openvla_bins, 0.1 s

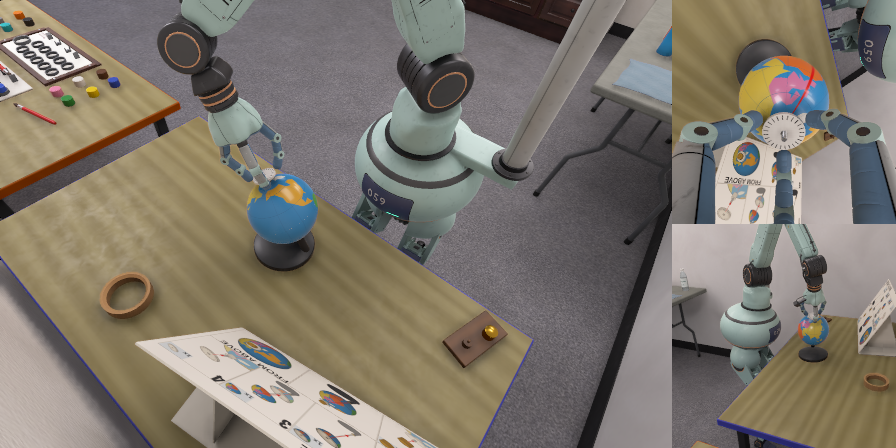R -141 -98 727, 31 69 65, 92 -6 -39, 51, tips 0 -34 147, 29 17 147, -28 16 147. Base. Camera 741, 6 -62 -78

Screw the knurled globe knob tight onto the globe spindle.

128 128 128 128 128 128 114 128 129 128 128 128 128 128 128 128 128 128 128
